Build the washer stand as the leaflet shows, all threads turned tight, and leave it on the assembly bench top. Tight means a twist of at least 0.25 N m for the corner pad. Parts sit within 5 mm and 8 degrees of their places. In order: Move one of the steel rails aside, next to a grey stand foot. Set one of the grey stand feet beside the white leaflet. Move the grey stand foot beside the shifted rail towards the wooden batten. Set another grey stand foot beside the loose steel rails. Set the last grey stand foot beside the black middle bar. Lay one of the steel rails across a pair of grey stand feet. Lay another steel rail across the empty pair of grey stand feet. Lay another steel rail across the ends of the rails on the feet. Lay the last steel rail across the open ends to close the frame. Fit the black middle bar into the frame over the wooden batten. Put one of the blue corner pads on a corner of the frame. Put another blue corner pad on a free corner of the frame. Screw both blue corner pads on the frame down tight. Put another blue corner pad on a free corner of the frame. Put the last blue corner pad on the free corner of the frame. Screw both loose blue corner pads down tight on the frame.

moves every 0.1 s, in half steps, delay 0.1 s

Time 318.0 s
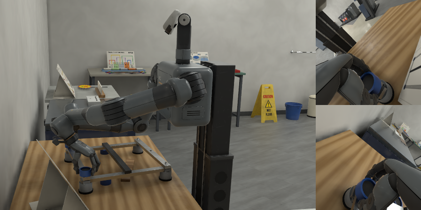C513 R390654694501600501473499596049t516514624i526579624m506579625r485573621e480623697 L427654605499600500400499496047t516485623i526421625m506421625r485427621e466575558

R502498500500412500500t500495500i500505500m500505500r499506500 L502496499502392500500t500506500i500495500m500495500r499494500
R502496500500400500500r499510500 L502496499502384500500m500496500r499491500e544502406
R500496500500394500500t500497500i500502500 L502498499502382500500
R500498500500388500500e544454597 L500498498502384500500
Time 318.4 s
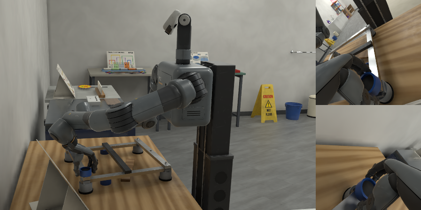C513 R390653694501600502414500552058t517509624i527584624m506583625r484582621e493620717 L427654605498600499441498420057t516490623i527416625m506416624r484418621e476577537

R500498500500386500500 L500498498502388500500
R500496500500388500500 L502498500502400500500r500499500e551478434
R500496500498392500500 L502498500502408500500
R500496502498400501500t500501500 L502498500502418500500
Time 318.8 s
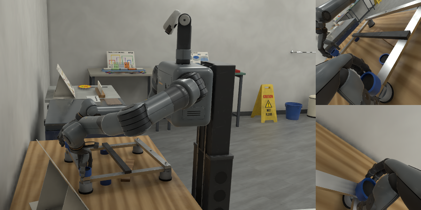C513 R390653694501600503402501481058t516509624i527584624m506584625r484584621e496610732 L427653604499600498504498400058t516491623i527416625m506416624r484416621e484574525

R498496501498408501500 L503498503504424501500t501499500
R498496501498410500500 L503498503504424501500
R498496500498408500500e442464500 L503500503501420502500
R498496500500404500500 L501500502500410502500
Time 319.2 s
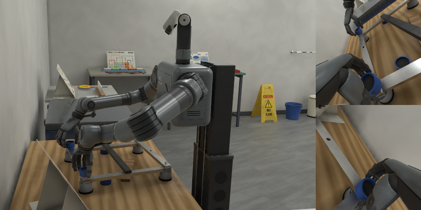C513 R390653695499600503436502423057t517510624i527584624m506584625r484584621e489595742 L427653604500600499558499419058t517491623i527416625m506416624r484416621e493576519

R498496500500398500500 L500498502500402502500
R498496500499392498500 L500496502500394502500
R496496499499386498500 L498496501500386502500
R497496497500390498500t500505500i499495500m500495500r500495500 L498498500500390502500t500495500i500505500m500505500r500505500
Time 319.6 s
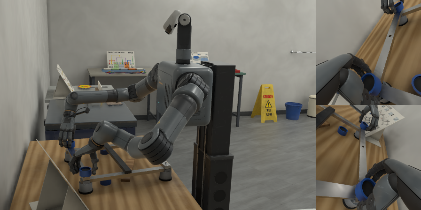C513 R390652694499600502506502400057t517510624i527584624m506584625r484584621e473592736 L428653604500600499598499479058t517490623i527416625m506416624r484416621e502596523

R499496498500404498500 L500498500500404502500
R500496498500434498500i500495500m500495500 L502498500498436501500t500495500m500505500r500505500e486538558
R500496498500468498500t500504500i500499500m500496500r500495500 L502498500498470501500t500496500i500505500m500504500r500504500
Ri500498500m500499500r501494500 Lt500494500m500501500r500505500
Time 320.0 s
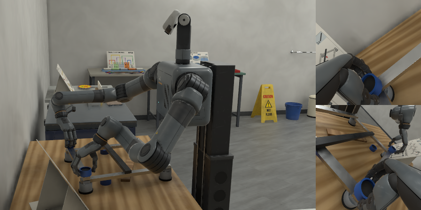C513 R389652694499600500562501421049t517514624i527579625m506579625r485580621e458590724 L428653604500600500593500537049t517487623i526421625m506421625r485421621e502610538

Rt501514498i499492499m500496499 Lt501483498i499509499m500503499
Rt502525495i499486498m500494498 Lt502473494i499513497m500506498
R500502500500518500500t502523495m500493498 L500502500500516500500t502478496i499512498m500505499
R500504500500548500500t502521496i499486498m500492498r500497500 L498504500500548500500i499513498m500507499r500503500
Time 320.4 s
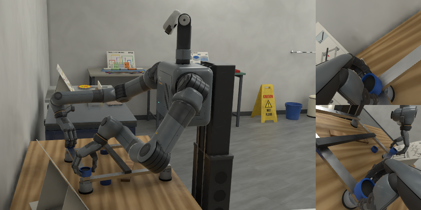C513 R389652694499600501561501421044t517517623i526578624m506577624r485574621e457590723 L428653605499600499593501537044t516483623i526422625m506423624r485425621e501610538

R500504500500580500500t502517497i499488499m500493499 L499506498502580500500t503483497i499511498m500506499e513450431
R500504500502602500500t502515498i499490499 L499506498502602499500t503485498i499509499r500503500
R500504500500612502500t502513498i499491499m500495499 L498506500500612498500t503487498i499508499m500504499
R500506502500612502500t502511498i499493499m500496499 L498506501500612500500t502489499m500504500e476404447
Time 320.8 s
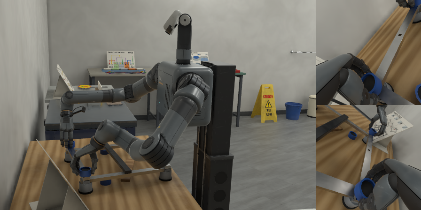C513 R389652694500600502505502400045t516516624i526578625m506577624r485571621e468592732 L427653604500600499597500477044t516484623i526422625m506423624r485428621e503601526

R500506502500606502500t502510499i500494500m500497500 L500506502502604500500t502490499i499507499m500503500
R500506502500598502500t502509499 L500508500502594499500
R500504502500594502500t502508500i500495500 L500508500502586499500
R500506500498590501500t501508499e552534498 L498506500502578500500t501490499
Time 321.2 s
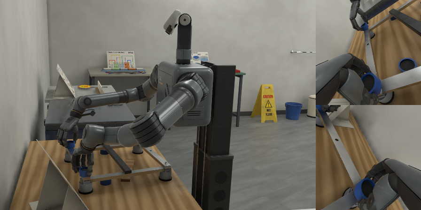C513 R389652695500600503435502424045t516516623i526578625m506577625r485571621e485592742 L427653604500600499557499418045t517484623i526423624m506423624r485429621e495580519

R500506500500588502500 L496502499500574500500t501491499e453454525
R502506500500592500500t501508499i500496499 L498502501500574500500t500492499i500505499
R502506500502598500500t501507499m500498499 L498502501500582498500i500505500
R500506500502606500500 L500502502500592498500t500493500i500504500m500502500
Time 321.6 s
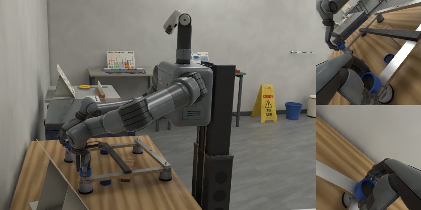C513 R390652695500600502402500482046t516515623i526578625m506577625r485571621e494602739 L427654604499600499504499400043t518484623i526423624m506424624r485429621e485570523

R500506500502614500500t501508499i500495499m500497499 L500502502500604498500
R500506500500614500500t502511499i500494499 L500502502500614498500e443518587
R500506500502608500500t502512499i499493500m500496500 L501502502500616500500t499494499m500501499
R500506500502606499500t502513499 L501502502500620500500t499495499i500503500e449500599
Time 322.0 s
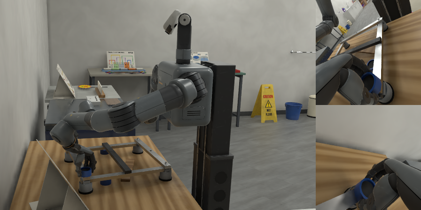C513 R390653694500600501425499566045t516515623i526577624m506577624r485571621e490620716 L427654605499600500426499433044t517484624i526423625m506424625r485429621e472575542

R500506498502600499500t502510499i500495500m500497500 L502504500498618500500t499496500i500502500m500501500
R500506498502584499500t501504500i500498500m500499500 L502502500498604500500t500498500i500501500m500500501
R500506498502566499500t500499500i500501500m500501500 L502502500498584500500t501500500i500499500e482494555
R502506499500522498500t500499500r500502500 L500502500498526500500t501501500i500498500m500498500r500498500
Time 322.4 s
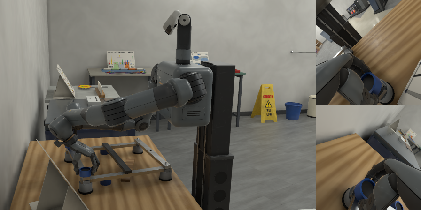C513 R390653694500600501472499596046t516515623i526577625m506577625r485571621e482623702 L427654605499600501400500496045t517485624i526423625m506424625r485429621e467575555

R502506499500472498500t500498500i500502500m500502500r500503500 L500502500498462500500t500501500i500497500m500497500r500497500
R502502500500434500500t500497500i500502500m500502500r500504500e539496565 L500500498498416501500t500502500i500497500m500497500r500496500e518504445
R502498500500414500500t500495500i500505500m500506500r499506500 L501496496498392501500t500505500i501495500m500494500r499494500
R502496500500402500500t501496500r499510500 L501496496500384500500t500505500r499490500e542500405
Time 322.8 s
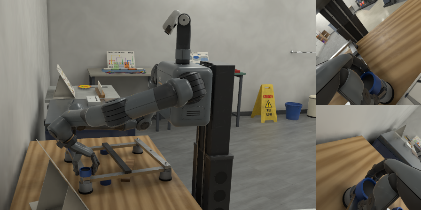C513 R390654694501600502449499586051t516512623i527580625m506579625r485575621e483622705 L427654605499600499407499464050t517487624i527420625m506421625r485425621e467575553

R500496500500396500500t501498500r499509500 L501498496502382500500t500504500
R500496500498390500500e544452595 L500498498502384500500t500501500e559490405
R500498500498386500500i500501500 L500498498502388500500i500499500
R500496502498388500500 L500498500502400500500
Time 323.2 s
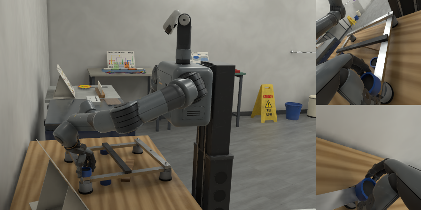C513 R390653694501600503403501525058t517509623i527583625m506584625r484584621e494616725 L427654604499600499466498406058t517491624i527417625m506416625r484416621e477574533

R500496502498394501500 L502498500502410500500e537468451
R498496501498404501500 L502498500500418500500e534478461
R498498501498412500500 L502498500502426500500e543518467
R498496501498414500500 L503498503501428502500
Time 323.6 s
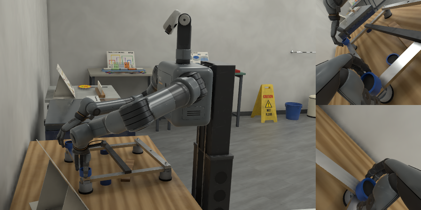C513 R390653694500600503412501452058t517509623i527584625m506584625r484584621e493600741 L427653604500600498530498405057t517491624i527416625m506416625r484416621e486569522

R496494501498410500500e448460503 L501498502501422502500
R498496501498406500500 L501498502501414502500
R498496500498400500500 L500498500500404502500
R496496499498394500500 L500496502500396502500
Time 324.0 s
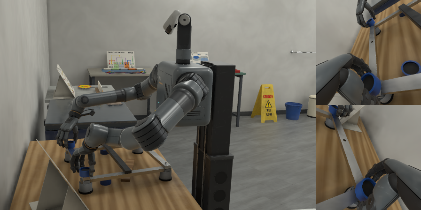C513 R390653694499600502471502404058t517509623i527584625m506584625r484584621e479590740 L428653604501600499584499446057t517491624i527416625m506416625r484416621e500588520

R496496499499388498500 L498496501500388502500
R499496498500390498500t500505500i500496500m500495500r500496500 L498498500500390502500t500496500i500505500m500505500r500504500
R499496498500404498500t500506500i500495500r500495500 L498498500498404501500t500495500r500505500e490566574
R499496498500430498500m500495500 L500496500498430501500i500505500m500505500
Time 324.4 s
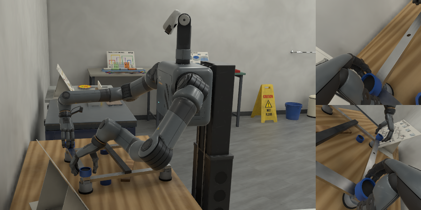C513 R390652694498600501538502408054t517511623i527582625m506582625r484583621e465590731 L427653604500600500599500512054t517489624i527418625m506419625r484418621e503603529

R500496498500464498500t500504500i500495500m500496500r500495500 L502496500498464501500t499496500i500505500m500504500r500505500
Rt500504500i500497500m500499500r501494500 Lt500496500
Rt501515498i499492499m500496499 Lt500499500i500501500m500501500r500504500
R500498500t502525495i499487498m500494498 Lt501489498i500506499m500504498r500505500
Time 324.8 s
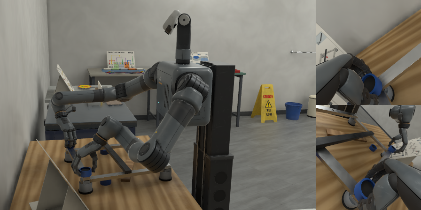C513 R390652694499600501559501419047t517515624i526579625m506578625r485576621e458589724 L428653605500600499594500535047t517486624i526422625m506422625r485423621e501609537

R500500500500512500500t502522496i499488498 L500502500500512500500t501480496i499511498m500507498
R500502500500538500500i499487498m500493499r500497500 L500504498500538500500i499512498
R500504500500568500500t502517497i499489498 L500506498502568500500t501482497m500507499r500502500e511456439
R500506500502596500500t502514498i499490499m500494499 L500506498502596499500t501485498i499510499r500502500
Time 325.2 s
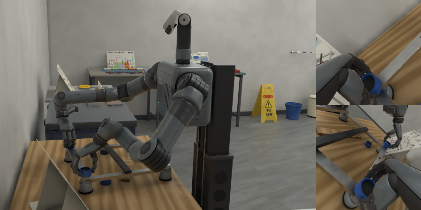C513 R389652694500600501542501409044t516517623i526578625m506578624r485573621e460590726 L428653605500600499599500517044t517484623i526423624m506423624r485428621e502607534

R500506500501610502500t502513498i499492499m500495499 L500506498500610498500t501487498i499508499m500506499
R500504502500612502500t502511498m500496499 L500506498500612500500t501489499e483406444
R500506502500606502500t502511499i499493499 L500506498500604500500t501490499i499507499m500505499
R500506502500596500500t502510499 L500506498502592499500t501491499
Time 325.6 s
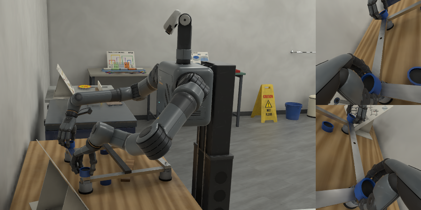C513 R389653694500600503457502410045t516516623i526578625m506577624r485572621e481590741 L427653604500600498576499435044t517484623i526423624m506423624r485429621e498585519

R500504500500590502500 L500506498502582499500i500506499
R500506500500588502500m500497500 L499506498500576498500t501491499
R500506500500586502500 L499506496500574498500m500504500e451450525
R500506500500590500500e540578463 L499504498500578500500
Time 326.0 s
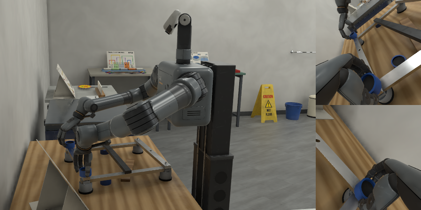C513 R389653695500600502411501454045t517516623i526578624m506577625r485572621e491594743 L427653604500600499529499404044t517484623i526423624m506423624r485429621e487569521

R500506500500600500500 L498504500500584500500
R500506500502608500500 L498502500500594498500
R500506500502614500500 L500502500500604498500t500493500
R500508500502614500500e469564410 L500504500500612498500m500504499e444518583
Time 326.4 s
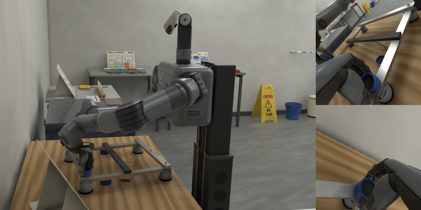C513 R390653695500600501404500530045t517516623i526578624m506577625r485572621e494613729 L427653604499600499462499408044t517484623i526423624m506423625r485429621e478574532

R500506500502610499500e453548408 L500504502500616498500i500506500
R500506500502606499500t501510499i500495500 L500504502498618500500t500494499i500505500
R500508500502600499500t501509499 L500504502498618500500t500495499i500504500m500503499
R500506498502586499500t501504500i500498500m500499500 L500504502498606500500t500498500i500501500m500501500e467492583
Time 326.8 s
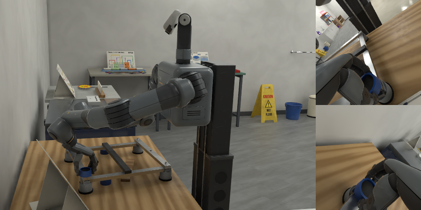C513 R390653694500600500445500583046t516515623i526578624m506577625r485572621e487620714 L427654605499600500409499459044t517484624i526424624m506424625r485429621e470575546

R500506498502570499500t501500500i500501500m500501500 L500502502498586500500t500499500i500499499m500499500
R500508498500532498500t501499500i500501500r500501500 L500502502498540500500t500501500i500498499m500498500r500499500
R500506498500490498500t501499500i500502500m500502500r500502500 L500502500500484500500t500501500i500498500m500497500r500498500
R502500500502452499500t500498500i500503500m500503500r500503500e525494549 L500500498500436502500t500502500i500497500m500497500r500497500
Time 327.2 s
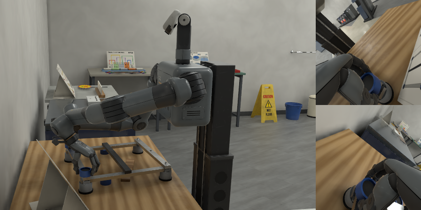C513 R390654694500600500478500598048t516514623i526579625m506578625r485572621e479622701 L427654605500600500400500503046t517485624i526422624m506422625r485429621e465574559

R502496499502428500500t500496500i500504500m500504500r500505500 L500498498500406502500t500504500i500496500m500496500r500495500
R502496500500416500500t500495500i500504500m500505500r499510500 L502498500502394500500t500505500i501494500m500495500r499489500e535502416
R502498500500410500500t500497500r499510500 L502498500502388500500i500496501m500496500r499490500
R500498500500406500500 L500498500502388500500i500498501e552494408
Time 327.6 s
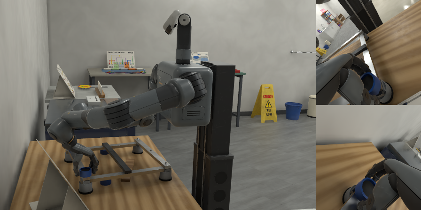C513 R390654694501600502432499573056t517510623i527583625m506582625r485580621e486620714 L427654604498600499421498439056t517489624i527416624m506417625r485421621e470575546

R500498500500400500500 L500498498502388500500r500497500
R500496500498396500500 L502498499502396500500i500501500e554478423
R500496500498396500500 L502498500502404500500
R500496502500400500500 L500498500502414500500
